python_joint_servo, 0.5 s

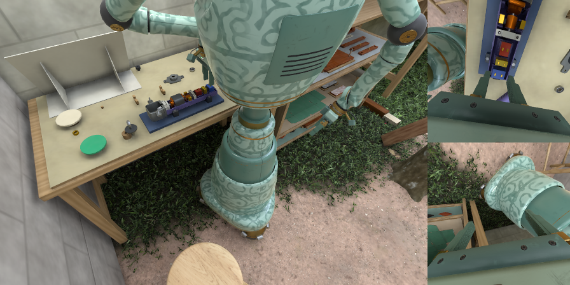R joints -32 41 -36 61 -53 26 -117, -23 -344 644, 11 44 -89, -53 78 32, 110. L joints 55 33 -108 123 70 -94 51, 223 110 873, 1 0 -100, 98 21 0, 37. Torso joints 453. Base. Camera -528 354 1408, 60 -21 -77, -34 -94 -1
right.servo_j([-0.553, 0.710, -0.622, 1.060, -0.930, 0.461, -2.034])
right.gripper.move(0.110)
left.servo_j([0.960, 0.577, -1.878, 2.143, 1.217, -1.647, 0.884])
left.gripper.move(0.037)
torso.move(0.453)
base.move(0.000, 0.000, 0.000)

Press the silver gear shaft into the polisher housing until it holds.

left.servo_j([0.960, 0.912, -1.923, 2.353, 1.093, -1.566, 0.755])
left.gripper.move(0.030)
